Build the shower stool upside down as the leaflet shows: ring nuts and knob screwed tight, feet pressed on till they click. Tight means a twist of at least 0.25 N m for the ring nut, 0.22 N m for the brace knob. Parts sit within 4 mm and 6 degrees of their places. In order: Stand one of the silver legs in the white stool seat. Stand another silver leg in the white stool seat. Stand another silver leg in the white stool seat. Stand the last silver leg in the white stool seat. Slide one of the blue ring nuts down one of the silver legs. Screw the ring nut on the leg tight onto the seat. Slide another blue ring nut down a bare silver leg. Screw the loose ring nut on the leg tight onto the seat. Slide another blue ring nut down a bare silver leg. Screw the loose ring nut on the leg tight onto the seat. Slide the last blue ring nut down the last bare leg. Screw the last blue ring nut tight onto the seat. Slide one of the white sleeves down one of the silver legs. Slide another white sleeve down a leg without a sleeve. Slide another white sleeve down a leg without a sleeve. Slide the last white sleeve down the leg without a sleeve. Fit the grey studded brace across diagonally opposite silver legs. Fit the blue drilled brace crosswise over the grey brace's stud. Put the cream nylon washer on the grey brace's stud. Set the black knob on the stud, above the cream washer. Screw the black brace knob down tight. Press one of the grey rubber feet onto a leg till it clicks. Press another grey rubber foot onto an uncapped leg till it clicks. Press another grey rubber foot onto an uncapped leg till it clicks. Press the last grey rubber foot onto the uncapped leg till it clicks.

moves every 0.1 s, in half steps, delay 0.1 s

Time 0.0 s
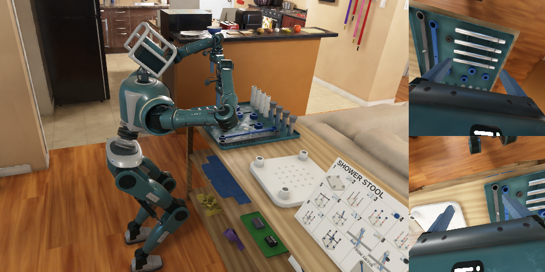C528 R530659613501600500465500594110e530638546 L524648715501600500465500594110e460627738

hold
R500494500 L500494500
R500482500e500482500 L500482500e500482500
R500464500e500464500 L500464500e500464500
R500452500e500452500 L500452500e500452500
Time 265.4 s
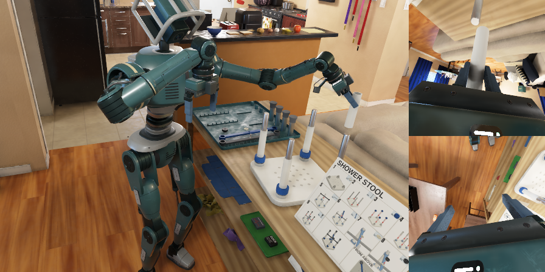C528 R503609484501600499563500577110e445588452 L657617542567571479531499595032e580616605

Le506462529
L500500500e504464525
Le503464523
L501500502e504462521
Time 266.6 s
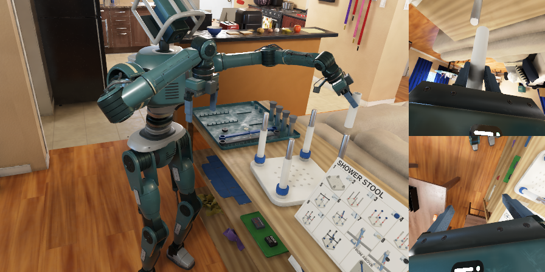C528 R503609484501600499563500577110e445588452 L657617542567571478531500595032e581589617

L500500500
hold
hold
hold
L492514475
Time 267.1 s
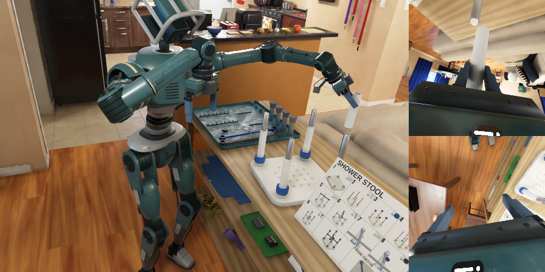C528 R503609484501600499563500577110e445588452 L657617542567571478531500595032e580588617

L484526456
L486528460
L494520485
L500518500
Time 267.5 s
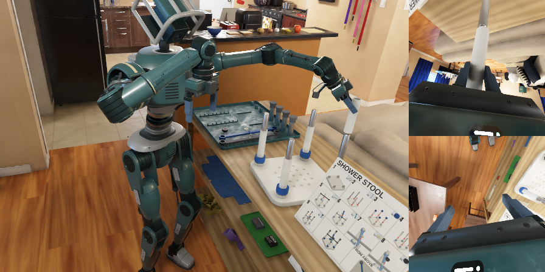C528 R503609484501600500563500577110e445588452 L655621536567571478531499595032e581589613

L499520503
L500516500
hold
hold
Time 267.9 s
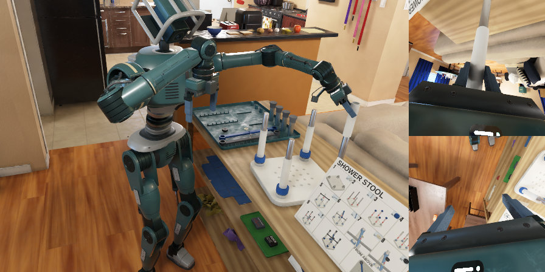C528 R503609484501600499563500577110e445588452 L655625536567571478531500595032e581591613

hold
hold
hold
L498498501
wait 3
